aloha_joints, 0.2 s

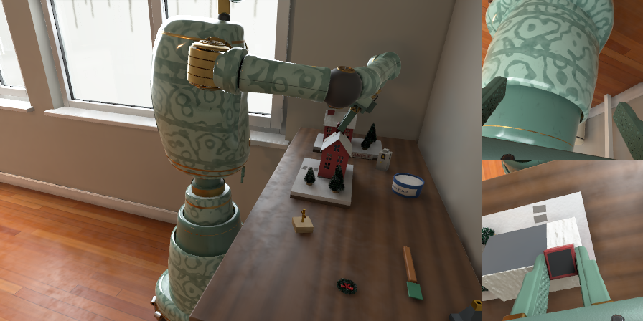R joints 89 10 -81 72 -122 129 -147, 454 -20 1013, -42 8 -91, 25 97 -4, 26. L joints -42 17 14 93 -136 78 -149, 45 292 626, -1 -58 -82, 100 0 -1, 110. Torso joints 340. Base. Camera 203 -1008 1323, -7 91 -41, 100 9 1
[-0.737, 0.305, 0.238, 1.618, -2.366, 1.357, -2.600, 1.00, 1.554, 0.183, -1.413, 1.249, -2.122, 2.244, -2.570, 0.24, 0.340, 0.000, 0.000, 0.000]

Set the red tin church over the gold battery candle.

[-0.738, 0.305, 0.238, 1.618, -2.366, 1.357, -2.600, 1.00, 1.552, 0.188, -1.410, 1.266, -2.129, 2.235, -2.555, 0.18, 0.341, 0.000, 0.000, 0.000]
